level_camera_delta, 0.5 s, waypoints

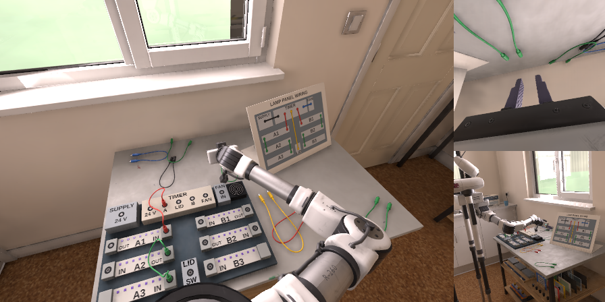R -39 576 606, -25 57 78, -95 0 -30, 26. Base. Camera 669, 0 69 72, 100 0 0

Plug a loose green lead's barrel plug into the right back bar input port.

R507562531500500500500
